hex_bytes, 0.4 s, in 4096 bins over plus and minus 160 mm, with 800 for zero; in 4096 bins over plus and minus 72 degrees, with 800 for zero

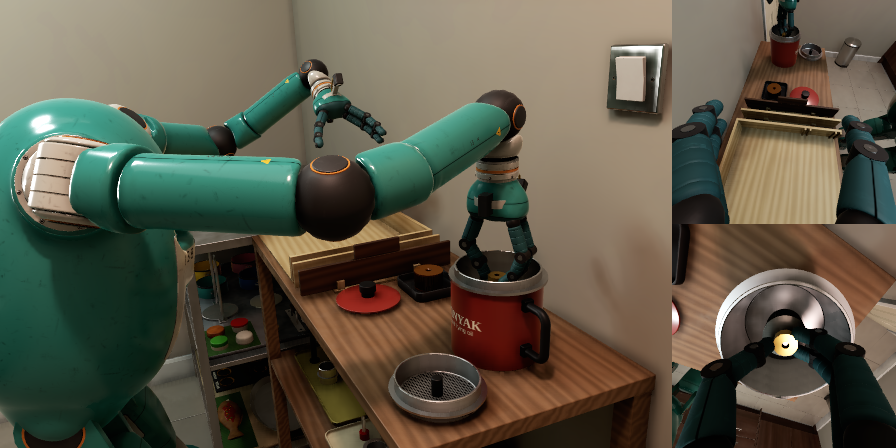R 217 349 785, 1 100 0, 76 -1 -65, 18, tips 0 -18 145, 12 16 146, -12 17 146. L 16 206 1242, 32 56 -76, -92 -2 -40, 126, tips 0 75 145, 12 -74 147, -12 -74 147. Camera 479, -2 31 95, 100 7 0

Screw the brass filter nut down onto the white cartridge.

81B80180380B7FCCF4FAD800800800800800800800800800800800800800800800000800800800800800800800800800
